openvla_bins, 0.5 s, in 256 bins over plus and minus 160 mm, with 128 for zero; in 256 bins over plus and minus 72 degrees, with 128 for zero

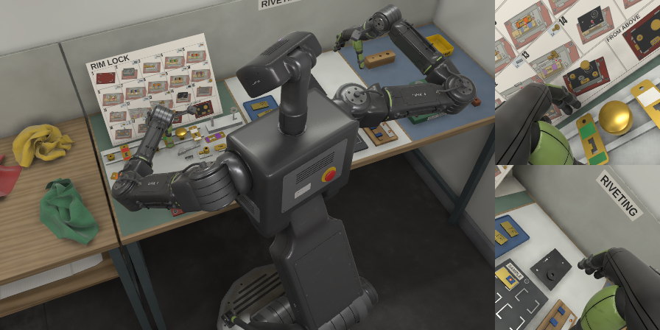R 334 -356 1693, 1 65 76, -59 -61 53, 96, tips 15 -12 123, 21 106 124, 4 106 125, -13 107 122, -28 104 102. L -286 -104 1814, 2 63 78, 38 71 -59, 80, tips 15 1 124, 24 -94 125, 6 -94 125, -10 -40 66, -21 -39 59. Base. Camera 2169, -2 -65 -76

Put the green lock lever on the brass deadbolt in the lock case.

128 128 128 128 128 128 255 128 128 128 128 128 128 128 128 128 128 128 128 128 128 128 129 138 139 128 129 129 158 128 117 128 128 139 128 128 138 128 128 128 128 128 128 128 128 128 128
